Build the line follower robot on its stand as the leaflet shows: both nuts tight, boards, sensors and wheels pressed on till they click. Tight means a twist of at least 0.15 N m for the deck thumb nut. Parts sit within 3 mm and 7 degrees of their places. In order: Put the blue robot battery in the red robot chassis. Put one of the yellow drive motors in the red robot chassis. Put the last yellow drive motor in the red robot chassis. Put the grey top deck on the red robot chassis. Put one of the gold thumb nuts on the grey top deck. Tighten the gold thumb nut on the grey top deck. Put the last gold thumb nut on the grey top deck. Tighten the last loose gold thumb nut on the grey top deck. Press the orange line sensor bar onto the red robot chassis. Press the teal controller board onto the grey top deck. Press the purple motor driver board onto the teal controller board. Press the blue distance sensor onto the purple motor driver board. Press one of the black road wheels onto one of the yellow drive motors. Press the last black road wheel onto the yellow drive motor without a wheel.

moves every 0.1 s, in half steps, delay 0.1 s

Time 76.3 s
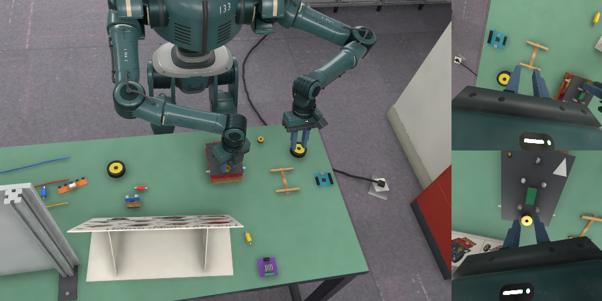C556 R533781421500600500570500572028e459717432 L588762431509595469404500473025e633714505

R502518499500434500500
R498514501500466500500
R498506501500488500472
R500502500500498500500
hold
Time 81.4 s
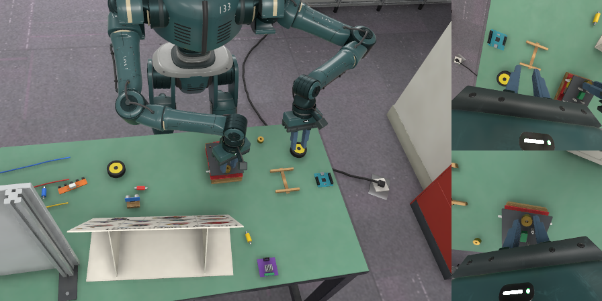C556 R533781421500600500429499430028e460730436 L588762431509595469404500473025e633714505

R500500500502388499500
R500500500502390499500
R500500500500390500500
R500498500500388500500
R500498500502390499500
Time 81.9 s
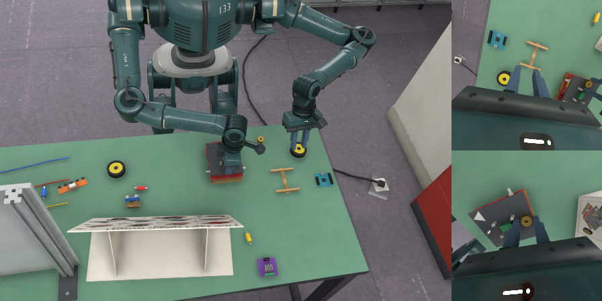C556 R534781421500600499524499403028e459725434 L588762431509595469404500473025e633714505

R499500498502388499500
R499500498500386500500
R500500500500386500500e503494498
R500500500500390500500
R500502500503390501500
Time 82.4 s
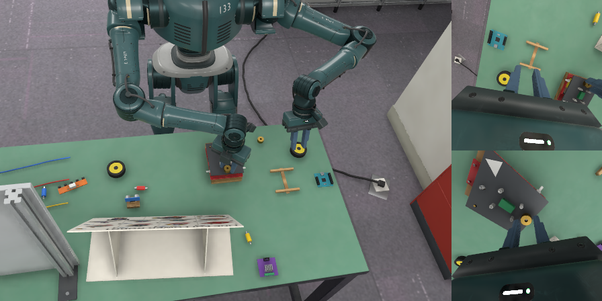C556 R533781421500600499596500472028e459722433 L588762431509595469404500473025e633714505

R500500500501390502500
R503502501500388500500
R501506502502390499500
R500512500502410499500
R499518498500436500500
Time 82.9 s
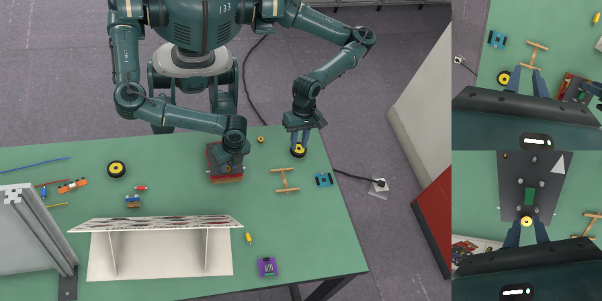C556 R534783421500600500578500563028e459719433 L588762431509595469404500473025e633714505

R500514500500466500500
R500506500500488500472
hold
hold
hold
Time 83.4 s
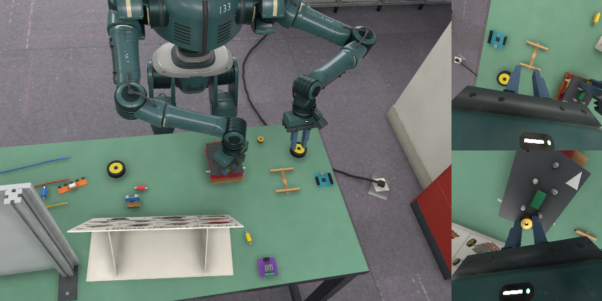C556 R534784421500600500567500574022e460720433 L588762431509595469404500473025e633714505

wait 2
R497500499500550500500
R497500499498600501500
R497500499498620501500
R500500500500622500500
R500500500500620500500e500520504
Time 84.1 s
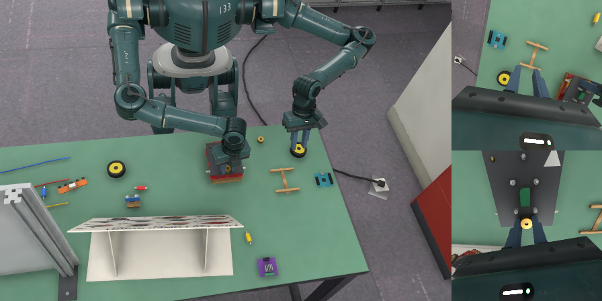C556 R533784421500600500599500514022e459722433 L588762431509595469404500473025e633714505

R500500500500620500500
R500500500498620501500
R500500500498618501500
R502500499500620500500
R502500499500618500500
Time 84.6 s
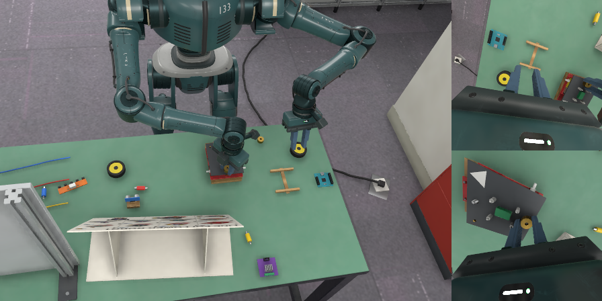C556 R533784421500600500557500418022e459726434 L588762431509595469404500473025e633714505

R502502499498620501500
R502502499498620501500e503524510
R502502499497622499500
R502502496497620499500
R502502496499620498500
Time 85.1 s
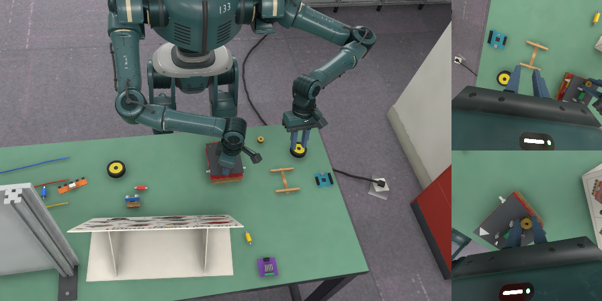C556 R533784421500600500451500413022e460732437 L588762431509595469404500473025e633714505

R502502496497620499500
R501502497498622501500
R499502498498616501500
R498502501500590500500
R500502500500560500500
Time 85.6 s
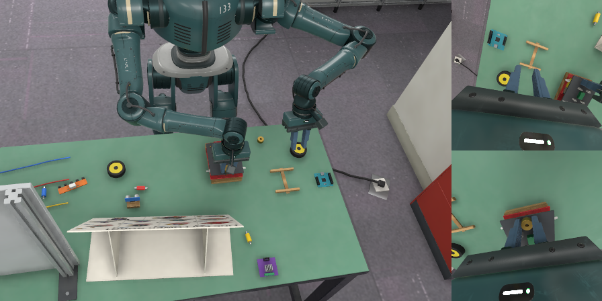C556 R533785421500600499400500500023e460736439 L588762431509595469404500473025e633714505

R500502500500538500500
R500502500500524500500
R500500500500512500500
hold
hold
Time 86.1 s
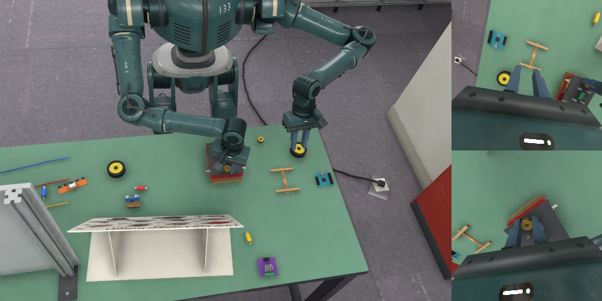C556 R533785421500600500403500525022e460737439 L588762431509595469404500473025e633714505

R500500500500500500515
R500500500500500500506
hold
hold
hold
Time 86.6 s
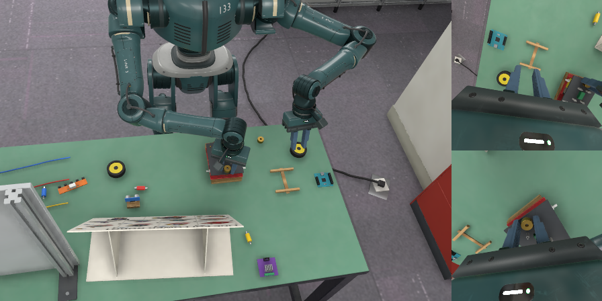C556 R533785421500600500403500526028e460737439 L588762431509595469404500473025e633714505

hold
R500492500 L489510513503502501515
R500482500e500500500 L476522530505502501500
R489466497493498495500 L457540554514504504500
R473456493483496487500 L442554575521506504500
R443450482472494479500 L430562586526508506500e491520484
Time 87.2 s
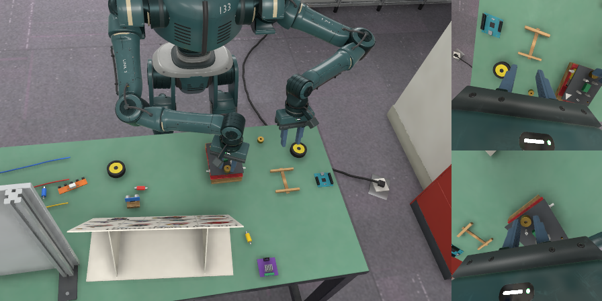C556 R529777420507599491403509523028e455737438 L578772445506598480403501477040e632717504

R417454476465490476500 L427562590530508508500
R397462476469486483500 L437554580529506506500
R384468479476484495500 L452542562524504505500
R378476480487486505500 L473524534514502504500
R372482481494486513500 L488510516506502503500
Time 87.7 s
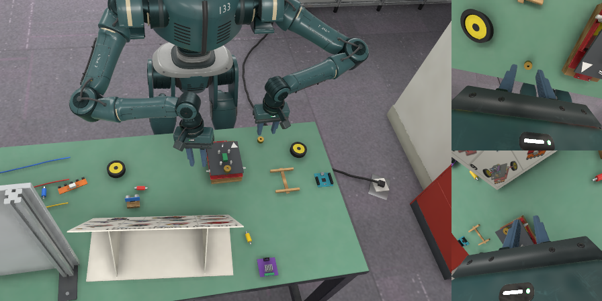C556 R499767414517594471402519507028e421734442 L565783461501600499402500482040e629724500

R372484481496486516500
R372486481497488518500
R371488480497488518500
R373488480498488517500
R390488485499490514500
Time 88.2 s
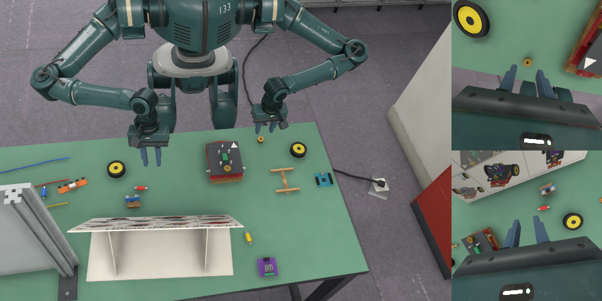C556 R468764409506595469400506496028e395724454 L565783461500600500402500482040e629724500

R414490487497492511500
R444494491498494508500
R470496496
R489498497
hold
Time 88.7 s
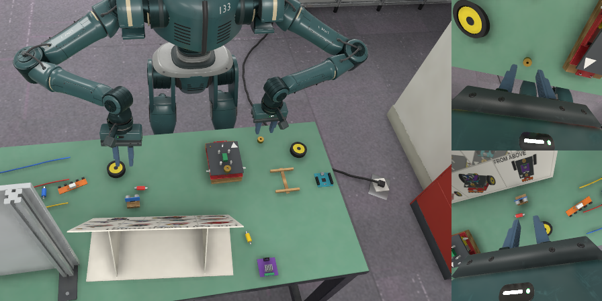C556 R455763408502595468400500492028e387720461 L565783461500600500402500482040e629724500

hold
hold
L498516501
L497532502
L497546502
L498550501
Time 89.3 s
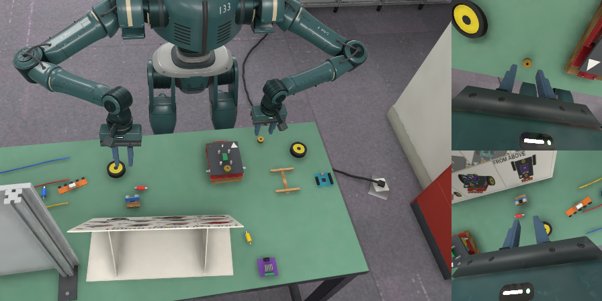C556 R455763408502595468400500492028e387720461 L565788461500600500402500482040e628726500

L498544501
L500534500
L500520500
L500510500
hold
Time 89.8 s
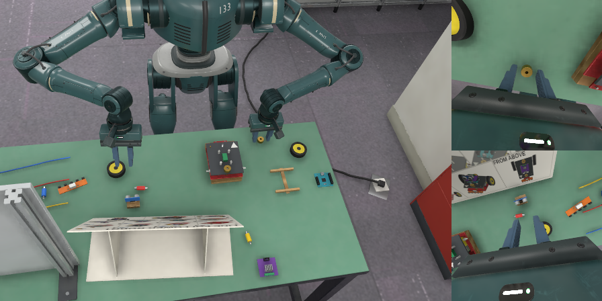C556 R455763408502595468400500492028e388720461 L564797461500600500402500482040e627730500

hold
hold
L500500500500500500460
hold
hold
hold
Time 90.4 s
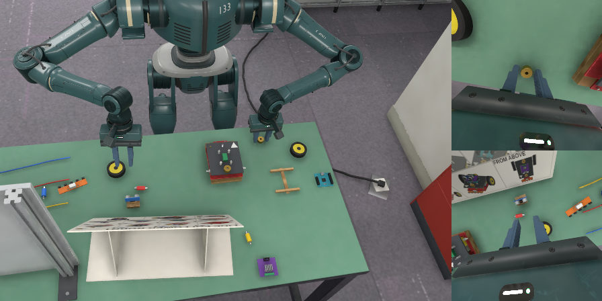C556 R455763408502595468400500492028e388720461 L564797461500600500402500482023e627730500

hold
hold
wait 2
L497488499500498500500
L494472497500490500500
L483444491500470500500
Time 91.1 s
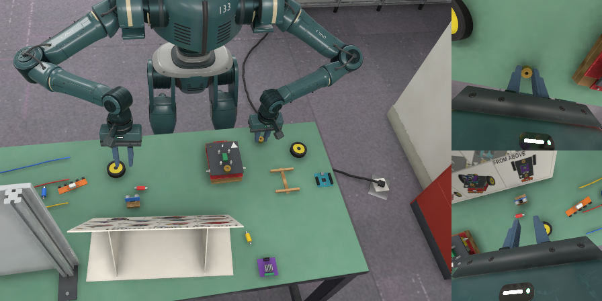C556 R455763408502595468400500492028e388720461 L564796461500600500402500481022e627729500

L468422484500450500500e487486461
L445410472497428499500e469492435
L424414460496412500500e449504414
L403440452495406503500e426518404
L394470448495410503500
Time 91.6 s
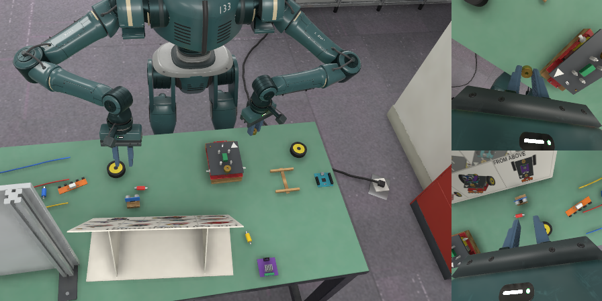C556 R455763408502595468400500492028e388720461 L550775454500600497430498428022e617729482

L402492454501422502500
L422506464505436501500
L451510479504460500500
L479506491502482499500
L494502497502494499500
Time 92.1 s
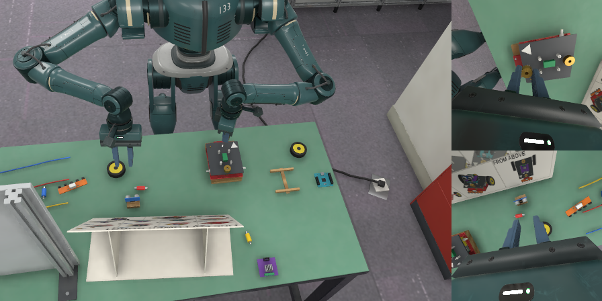C556 R455763407502595468400500492028e388720461 L530774445500600499479499402022e599734469

hold
hold
hold
hold
L500508500
L499518498
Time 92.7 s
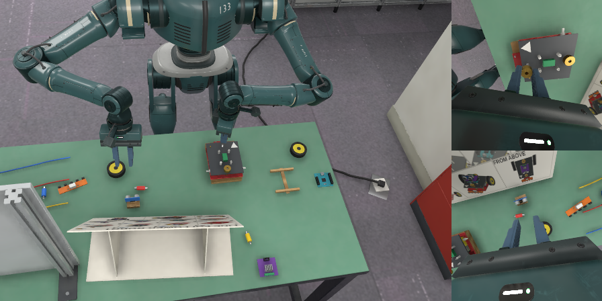C556 R455763408502595468400500492028e387720461 L529775445501600500481500402022e599735469

L496526498499500503500
L495530496
L498526497
L499518498
L500514500
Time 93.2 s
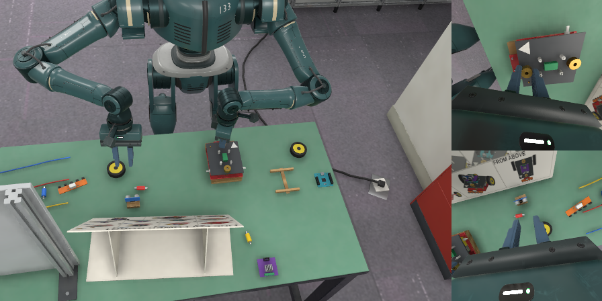C556 R455763408502595468400500492028e387720461 L529781444499600500481500402022e599737470

L500512500
L500510500
L500506500
R500500500
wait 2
L500506500500548500500
L500506500500596500500
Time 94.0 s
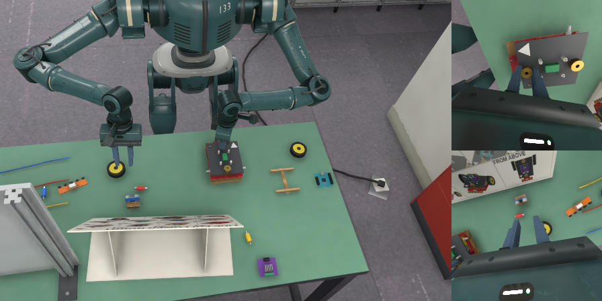C556 R455763408502595468400500492028e387720461 L529783444499600500469499405022e599737470

L500506500500616500500
L500506500500616500500
L500506500500616500500
L500506500500616500500
L500506500500616500500
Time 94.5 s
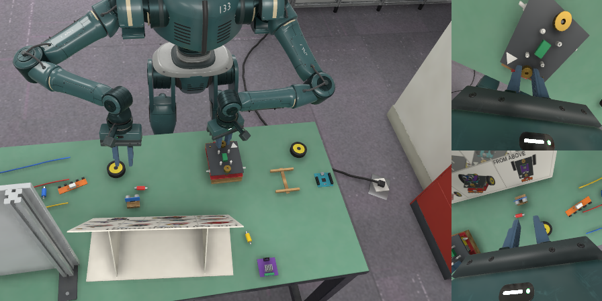C556 R455763408502595468400500492028e387720461 L529783444500600500404500471022e600730468

L500506500500616500500
L500506500501616502500
L500506500501616502500
L500506500500616500500
L500506500500616500500
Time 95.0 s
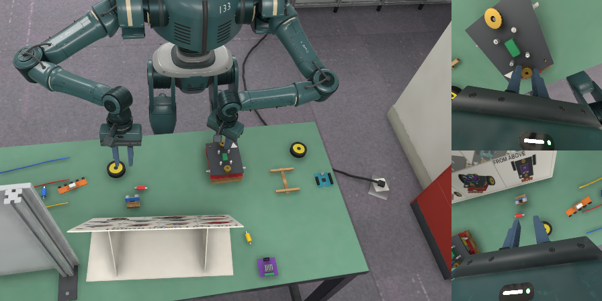C556 R455762408502595468400500492028e387720461 L528783444500600499428500570022e600724465

L500506500501616502500
L500506500501618502500
L500506500500616500500e500476493
L500506500500618500500
L500506500500618500500
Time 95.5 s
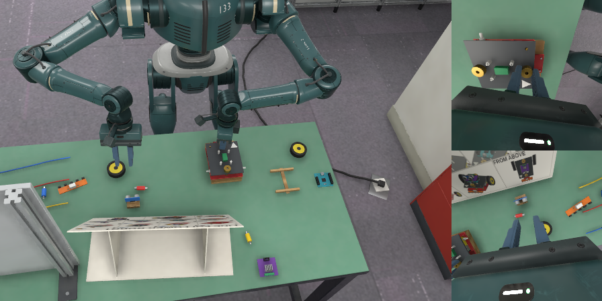C556 R455762408502595468400500492028e387720461 L528783444500600499526501597022e601718464

L500506500500616500500
L500506500500616500500
L500506500500616500500
L500506500500618500500
L500506500500616500500
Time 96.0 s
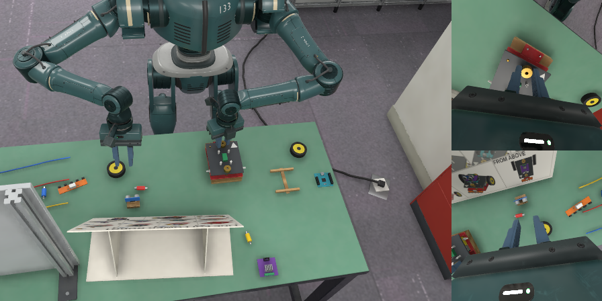C556 R455762408502595468400500492028e387720461 L528783444500600499597500524022e600714462

L500506500500618500500
L500506500501618502500
L500506500501616502500
L500506500500608500514
L500506500500568500506
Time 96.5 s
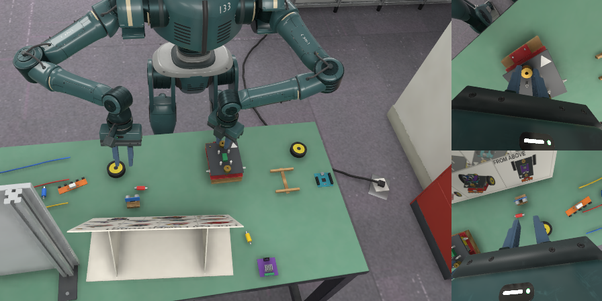C556 R455762408502595468400500492028e387720461 L529783444499600499568500427022e600710462

hold
L500500500500504500500
L500498500500496500500
L499490498500478500500
L499482498500452500500
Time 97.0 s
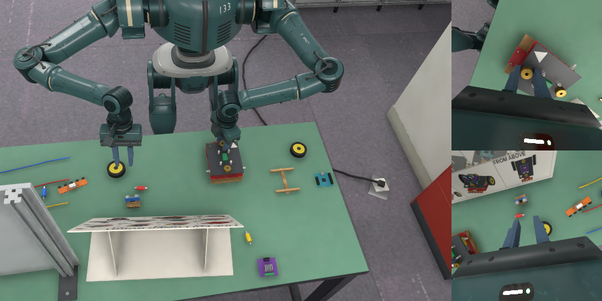C556 R455762408502595468400500492028e387720461 L529783444500600499554500416028e600710462

L500484500500420500500
L501490502502394499500e500498500
L501496502502382499500e501506502
L500500500499380498500
L500502500499378498500
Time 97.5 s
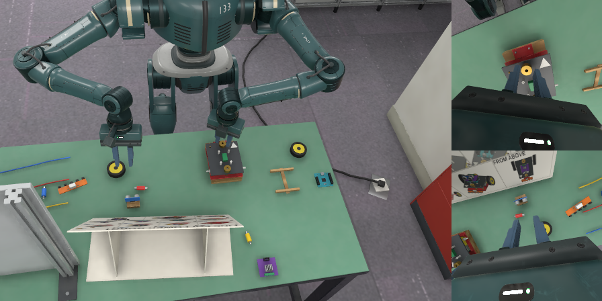C556 R455762408502595468400500492028e387720461 L529780444500600500599500487028e600711462

L500500500500382500500
L500500500500380500500
L500500500500380500500
L500500500500380500500e502514503
L499500498499380498500
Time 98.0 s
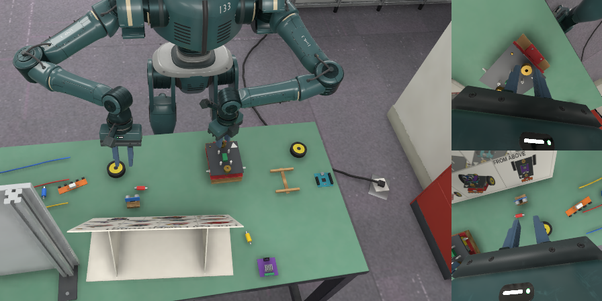C556 R455763408502595468400500492028e387720461 L529780444500600500556500583028e601716463

L500500500499378498500
L498500501500380500500
L500500500500380500500
L500502500500380500500
L500500500499380498500e500514504
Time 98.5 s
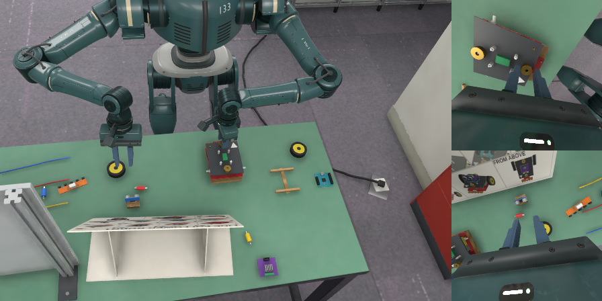C556 R455762408502595468400500492028e387720461 L528780444500600500450500586028e601721465

L500500500499378498500
L500500500500378500500
L500502500500380500500
L500500500500382500500
L500500500500380500500
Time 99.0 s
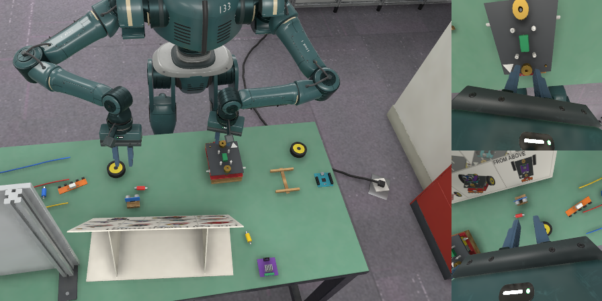C556 R455763408502595468400500492028e387720461 L529780444500600500400500493028e601726466

L500500500499378498500e498516504
L500500500501378497500
L500502500500380500500
L500508500500386500500
L500514500500408500500
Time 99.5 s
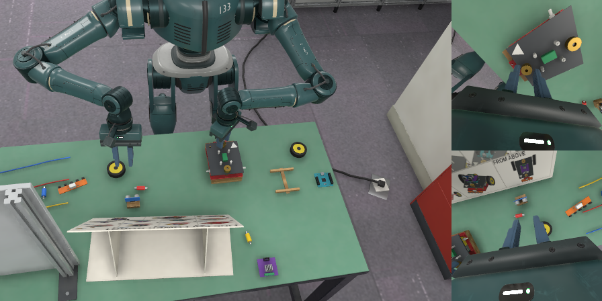C556 R455762408502595468400500492028e387720461 L529781444500600499472499404028e600733468

L498516501500434500500
L500512500500464500500
L500504500500488500472
hold
L500500500
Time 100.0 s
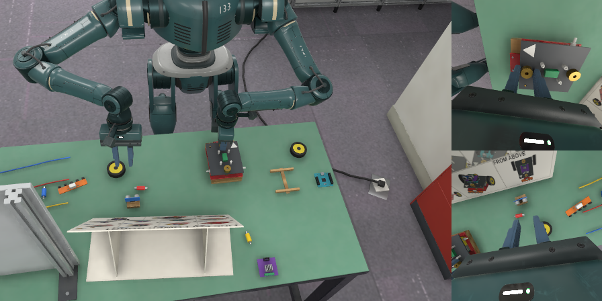C556 R455763408502595468400500492028e387720461 L528783444499600499504499400023e599736470

hold
hold
hold
L500500500500550500500
L500500500500598500500
L500500500500618500500
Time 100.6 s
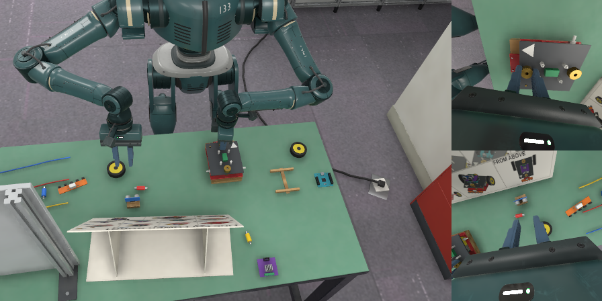C556 R455763408502595468400500492028e387720461 L528783444500600500479499402022e600734469

L500500500500620500500
L500500500500620500500
L500500500500622500500
L500500500500622500500e503470489
L500500500501620502500
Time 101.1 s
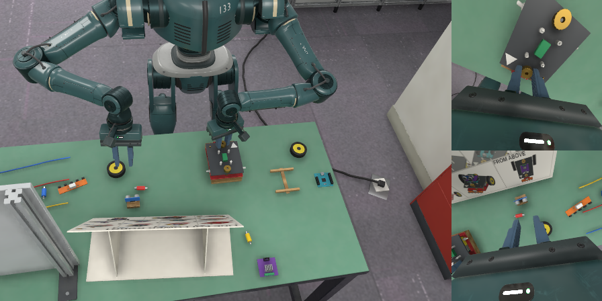C556 R455763408502595468400500492028e387720461 L528783444500600499403500476022e600727466

L500500500501620502500
L500500500500620500500
L500502500500620500500
L500502500501620502500
L500502500501622502500
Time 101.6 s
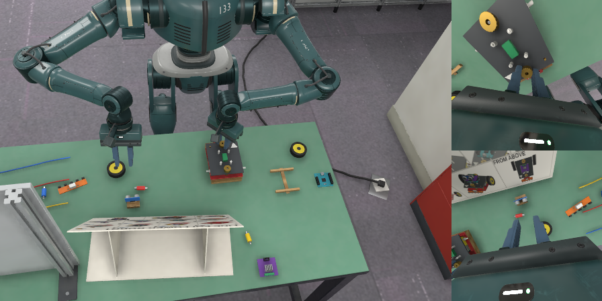C556 R455762408502595468400500492028e387720461 L529783444500600499435501576022e601721464

L500502500501620502500
L500502500501620502500
L500502500501620502500e499476494
L500502500500620500500
L500502500500622500500
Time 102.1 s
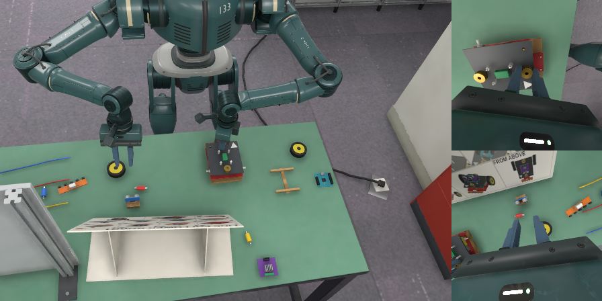C556 R455762408502595468400500492028e387720461 L529783444500600499540501592022e600715463

L500502500500620500500
L500502500500620500500
L500502500500620500500
L500502500501620502500
L500502500501620502500
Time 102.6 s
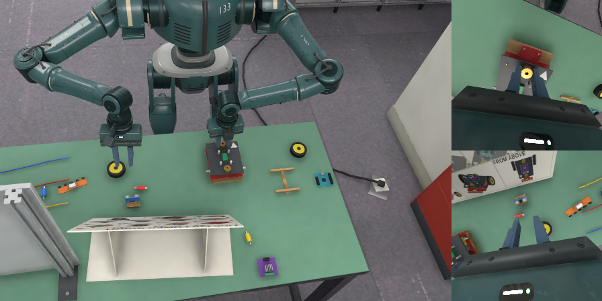C556 R455763408502595468400500492028e387720461 L529783444500600499600500505022e600711462

L500502500500620500500
L500502500500620500500
L500502500500610500515
L500502500500570500506
L500502500500526500500
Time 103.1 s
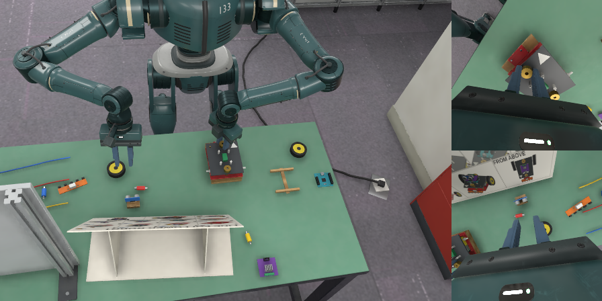C556 R455763408502595468400500492028e387720461 L529784444500600499554500416026e599708461

hold
L500496500500496500500
L500488500500476500500
L499482498500450500500e503490501
L500486500500420500500e503492501
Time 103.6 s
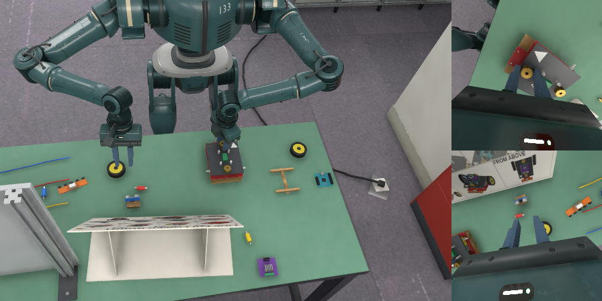C556 R455762408502595468400500492028e387720461 L529782444500600500560500420028e599707461

L500492500500394500500
L500496500500382500500
L500498500500380500500
L501500502500380500500
L500500500500380500500
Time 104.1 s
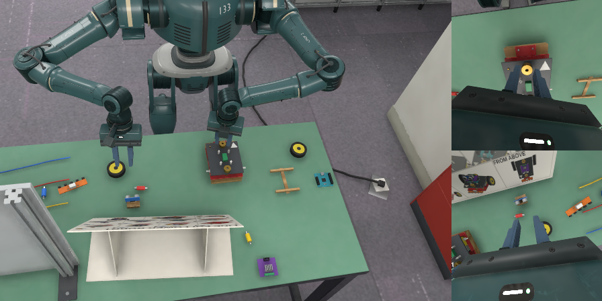C556 R455762408502595468400500492028e387720461 L528781444500600499600500507028e600710462

L500500500500378500500
L500500500502378499500
L500500500502380499500
L500500500500380500500
L500500500499382498500e501506502
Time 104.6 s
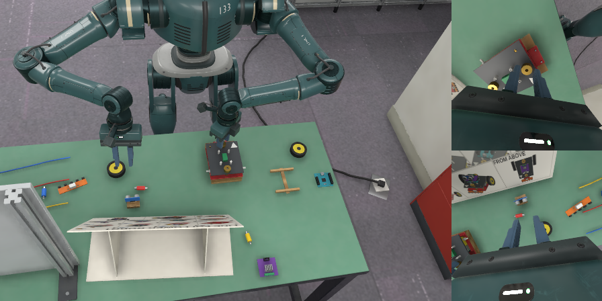C556 R455763408502595468400500492028e387720461 L529780444500600500527500596028e601714463

L500500500499380498500
L499500498500380500500
L500502500500380500500
L500500500499378498500
L500500500499380498500
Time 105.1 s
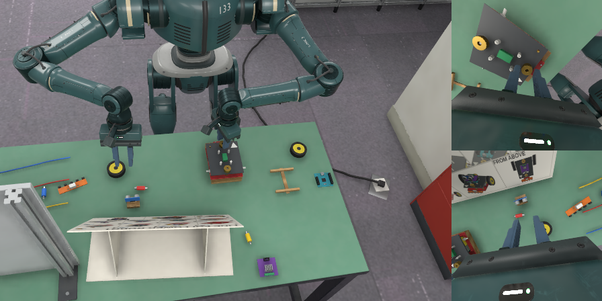C556 R455763408502595468400500492028e387720461 L529781444500600500433500574028e601718464

L500500500500380500500
L500500500500378500500
L500500500500380500500
L500500500500380500500e499516505
L500500500500378500500
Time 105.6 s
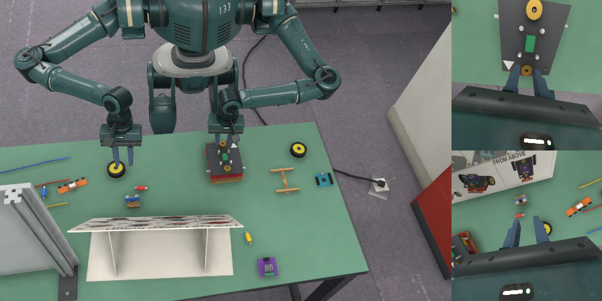C556 R455763408502595468400500492028e387720461 L528780444499600500404499473028e601724465

L500502500499378498500
L501504502501382497500
L500506500500384500500
L500512500500404500500
L500518500500434500500e499516505
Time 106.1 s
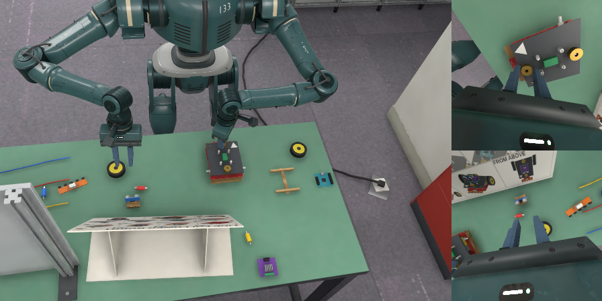C556 R455763408502595468400500492028e387720461 L529781444500600499479499402028e600730468

L500514500500466500500
L500506500500488500473
hold
hold
hold
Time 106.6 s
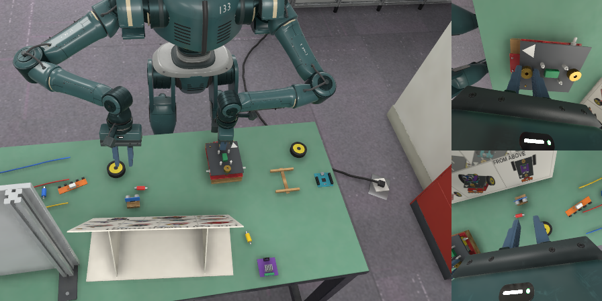C556 R455763408502595468400500492028e387720461 L529784444500600499502499400022e600731468

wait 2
L500500500500550500500
L500500500500600500500
L500500500500620500500
L500500500500620500500
L500500500500618500500
